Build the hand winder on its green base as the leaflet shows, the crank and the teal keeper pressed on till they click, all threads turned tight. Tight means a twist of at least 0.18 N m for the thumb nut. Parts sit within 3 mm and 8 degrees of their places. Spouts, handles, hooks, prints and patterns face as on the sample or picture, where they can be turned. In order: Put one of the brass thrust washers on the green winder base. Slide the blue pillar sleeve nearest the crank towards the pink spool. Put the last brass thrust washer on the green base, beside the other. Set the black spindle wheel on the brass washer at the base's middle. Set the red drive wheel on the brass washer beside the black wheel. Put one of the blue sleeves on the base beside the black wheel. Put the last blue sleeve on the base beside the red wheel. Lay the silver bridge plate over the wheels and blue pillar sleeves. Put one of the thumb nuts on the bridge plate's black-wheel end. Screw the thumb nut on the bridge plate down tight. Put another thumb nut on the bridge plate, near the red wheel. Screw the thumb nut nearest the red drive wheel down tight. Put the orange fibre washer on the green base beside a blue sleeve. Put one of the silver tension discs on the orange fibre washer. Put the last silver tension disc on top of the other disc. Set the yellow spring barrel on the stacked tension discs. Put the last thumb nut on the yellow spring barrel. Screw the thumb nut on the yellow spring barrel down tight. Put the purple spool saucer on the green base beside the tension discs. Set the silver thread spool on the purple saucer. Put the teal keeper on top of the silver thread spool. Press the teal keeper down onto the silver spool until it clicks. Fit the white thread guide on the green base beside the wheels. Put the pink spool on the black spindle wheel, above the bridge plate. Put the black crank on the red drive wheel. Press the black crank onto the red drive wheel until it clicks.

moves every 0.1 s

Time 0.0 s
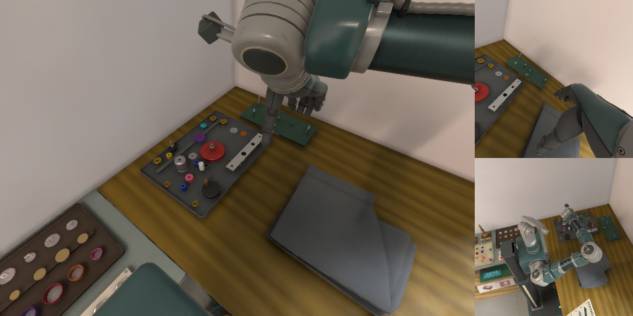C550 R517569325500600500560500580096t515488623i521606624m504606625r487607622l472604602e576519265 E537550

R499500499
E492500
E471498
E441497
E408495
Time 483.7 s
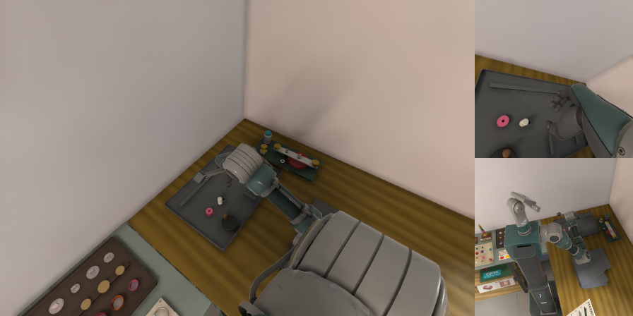C548 R485644347500600501463500593025t515527624i523567626m506567626r490540566l479539559e558628283 E454548

R488506479499496500500
R490507483500497500500
R493512488
R496516493500499501500
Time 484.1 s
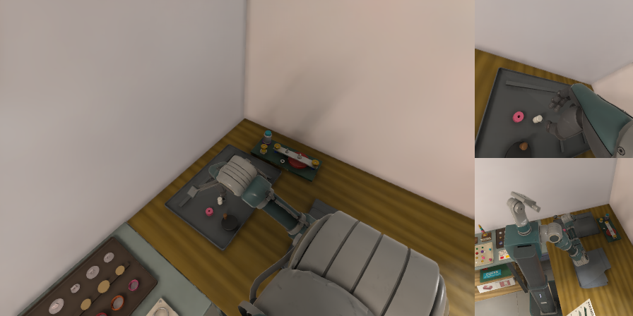C548 R482649341500600500460500592025t515527624i523567626m506567626r490540566l479539559e558630280 E454548

R498518496
R500516498
R500510499
hold
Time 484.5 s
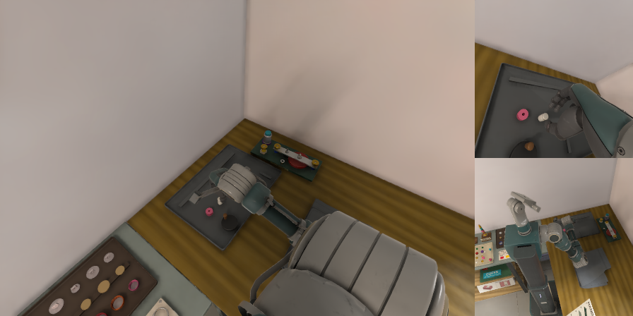C548 R481654341499600500460500591025t515527624i523567626m506567626r490540566l479539559e558631276 E454548

hold
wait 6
R499506498500500499500e503498501
R498513498
R499517498
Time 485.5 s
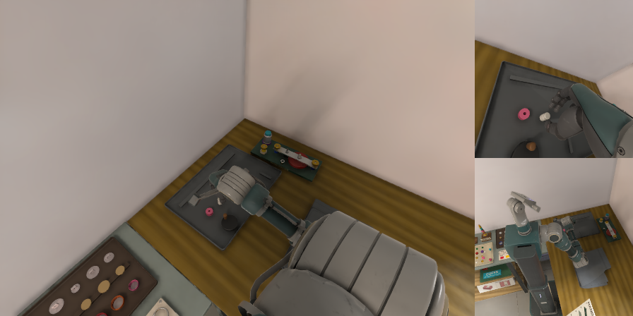C548 R481657341500600500460500591025t515527624i523567626m506567626r490540566l479539559e559630276 E454548

R500517499
R500514499
R500510499
hold
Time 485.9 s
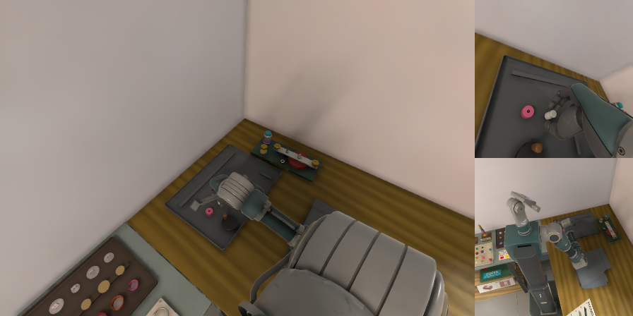C548 R481663341500600500460500591025t515527624i523567626m506567626r490540566l479539559e559631274 E454548

R500501499
hold
Rt500506500i500494500m500494500
hold
Ri500494500m500494500
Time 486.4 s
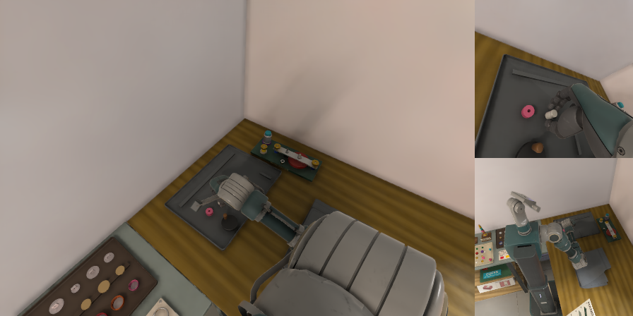C548 R481663341500600500460500591020t515529625i523564626m506564626r490540566l479539559e559631274 E454548

Rt500505500i500493500m500494500
Rt500504500i500494500m500494500
Rt500502500m500494500
Rt501504499i500497499m500498499
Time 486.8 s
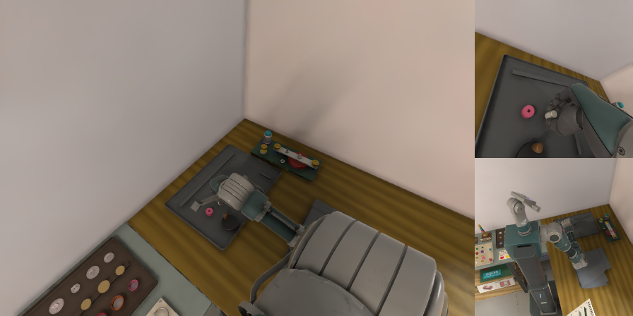C548 R481663341500600500460500591010t515533625i524558626m506557626r490540566l479539559e559631274 E454548

Rt501510497i499495498m500497498r500500498l500500499
Rt502516494i499493497m500495496r500500497l501500497
Rt502516494i498492497m499494496
Rt502516495i498491497m499493497r500500497
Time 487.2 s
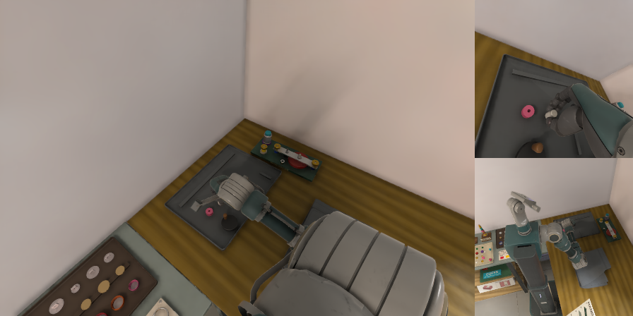C548 R481663341500600500460500591008t515535624i524557626m506557625r490540563l479539557e559631274 E454548

Rr500500497l501500498
Rl500500498
Rr500500497l500500498
Rt502514495i498490496l500500498
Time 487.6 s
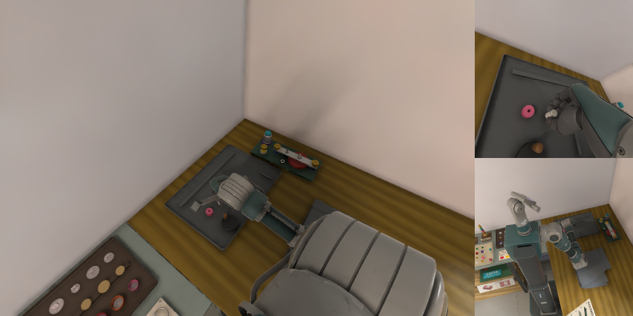C548 R481663341500600500460500591007t515535624i524558626m506557625r490540560l479539555e559631274 E454548

R499496499r500501497l500501498
R499490498
R500479498
R500468499i498491497r500501498l500501498
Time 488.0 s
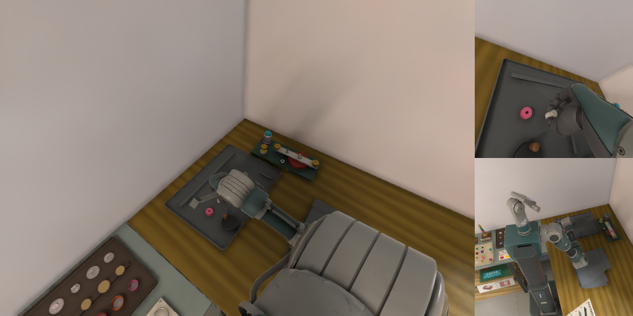C548 R481658340500600500460500591007t515535624i524557626m506556625r490541558l479540553e559631275 E454548

R504459502
R510453507500499500500
R521460515500497500500r499502499l500501499
R533474524500495500500
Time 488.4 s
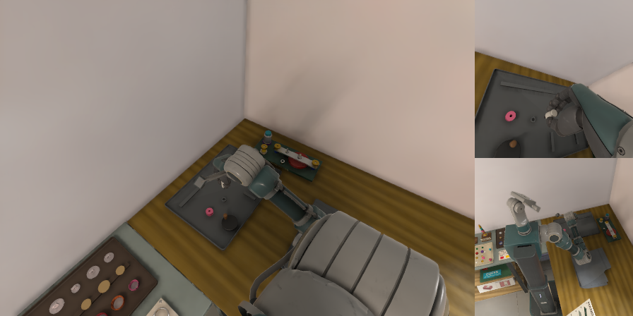C548 R487641345500600500457500590007t515535624i525557626m506556625r490542556l478542551e561627283 E454548

R542488530500495500500
R545495532500495500500
R545498532500495500500
R544499532500495500500
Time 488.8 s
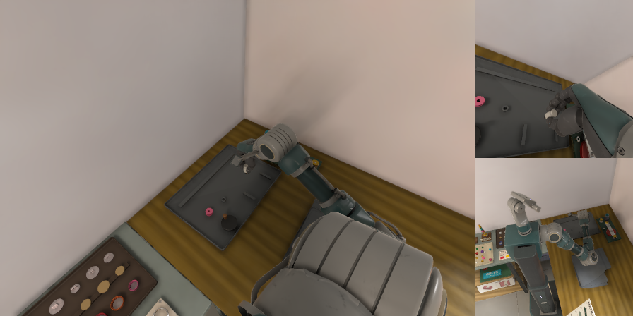C548 R506639359500600499450500587007t515535624i525557626m506556625r490543556l478542551e571620284 E454548

R544499533501495500500
R544499533501495499500
R544500533501495499500
R543501532501495500500i497490496
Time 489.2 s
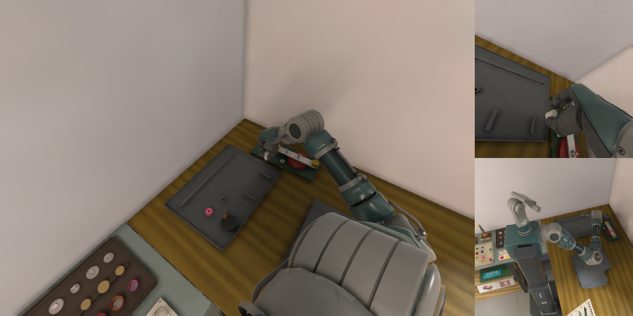C548 R525640373500600500444500583007t515535624i525557626m506556625r490543556l478542551e578613286 E454548

R539502529501496500500
R534504525500496500500
R527506520500497500500
R521508515501498499500
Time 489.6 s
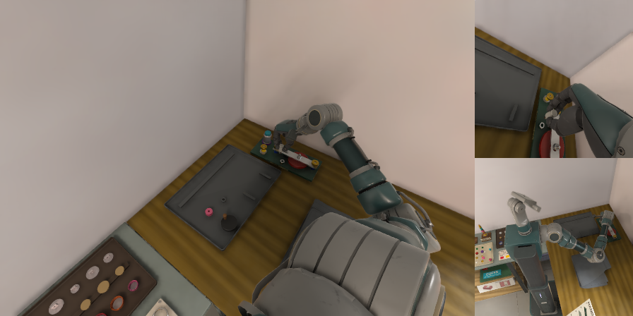C548 R538642383500600500440500580007t515535624i524557626m506556625r490543556l478542551e580609289 E454548

R515510510501499499500
R511512507500499500500
R507517504500499500500
R503522502
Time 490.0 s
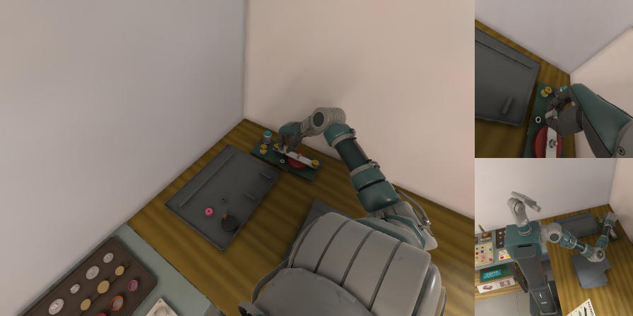C548 R542647386500600500438500579007t515535624i524557626m506556625r490543556l478542551e579609291 E454548

R500524500
R499521499
R500514499
R500506499
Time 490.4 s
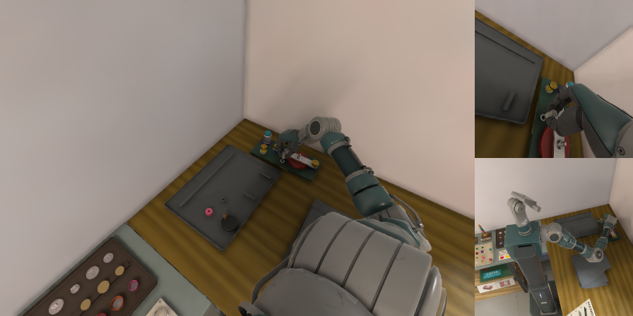C548 R542656387500600500438500579007t515535624i524557626m506556625r490543556l478542551e577612290 E454548

R500501498
hold
hold
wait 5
R499503500499500500500
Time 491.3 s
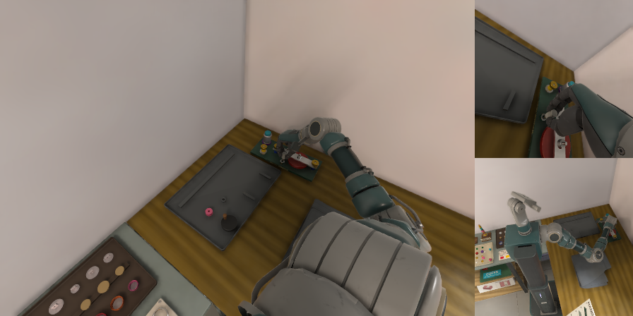C548 R542656386500600500438500579007t515535624i524557626m506556625r490543556l478542551e577612290 E454548

R498507500
R498507501
R499505500
R500503500
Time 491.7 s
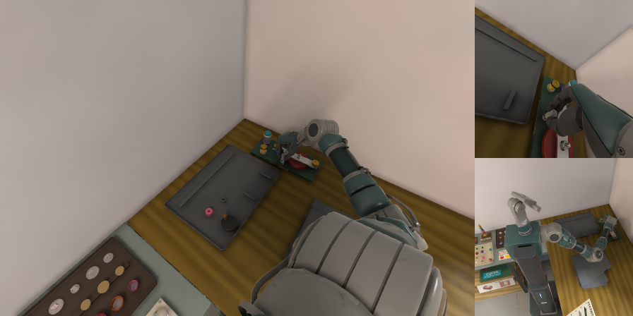C548 R542659387500600499438501579007t515535624i524557626m506556625r490543556l478542551e576612290 E454548

R500503499
hold
R500500498
hold
hold
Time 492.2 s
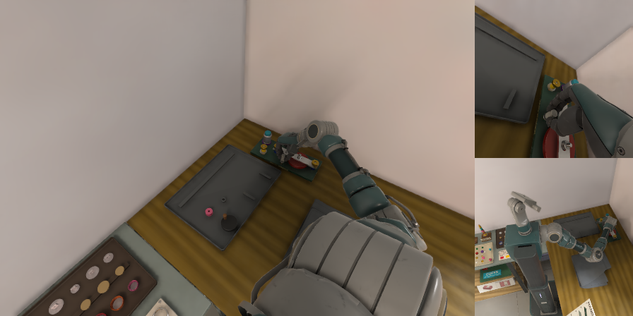C548 R542660387500600499438501579007t515535624i524557626m506556625r490543556l478542551e576612290 E454548

hold
R499503499
R499506499
R500505499
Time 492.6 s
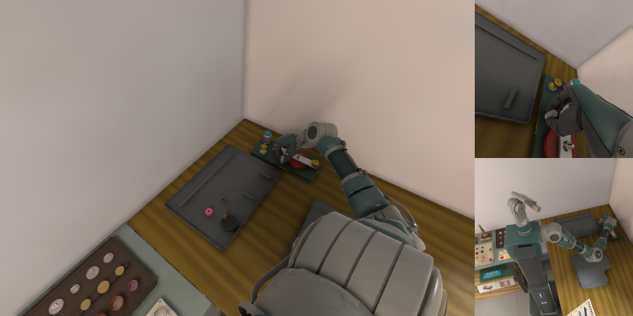C548 R542662387500600499438501579007t515535624i524557626m506556625r490543556l478542551e575613290 E454548

Rt502511497i498492497m500496498
Rt501504499i499497499m500499499
Rt500499500i500501500m500501500
Rt500499500i500501500m500501500
Rt500498500i500502500m500502500
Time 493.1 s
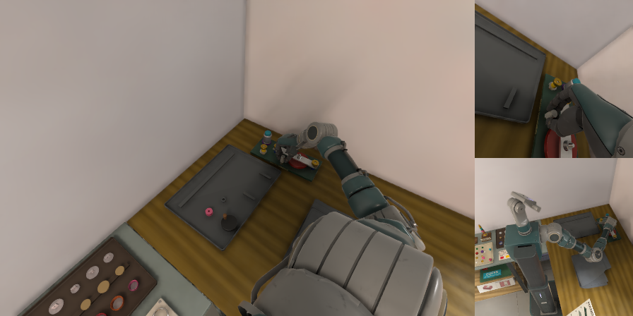C548 R542662387500600499438501579010t514533624i524559626m506557625r490543556l478542551e575613290 E454548

Rt500498500i500502500m500503500
Rt500495500i500507500m500508500r500499501l500499501
Rt501495500r500499502
Rt501497500r500498506l501498505
